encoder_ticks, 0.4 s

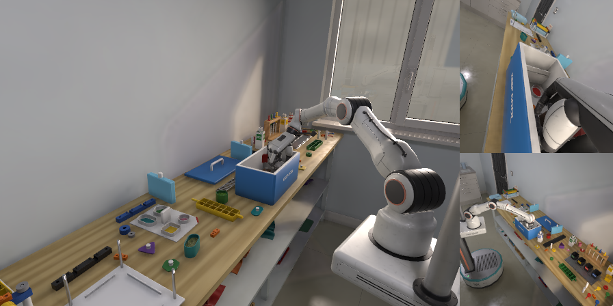R joints 33 57 55 6 96 -142, 682 -257 78, -2 -1 -100, 33 94 -2, 0, tips 25 52 155, 26 80 157, 9 64 89, -15 61 79, -32 60 72. Torso joints 568. Base. Camera -71 879 666, 66 -67 -35, -71 -70 2
2420,2697,2671,2116,3146,431,0,25,52,155,26,80,157,9,64,89,-15,61,79,-32,60,72,568,0,0,2048

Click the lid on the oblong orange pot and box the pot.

2420,2705,2674,2123,3133,429,0,27,61,150,28,71,152,9,64,89,-15,62,79,-31,60,73,568,0,0,2048
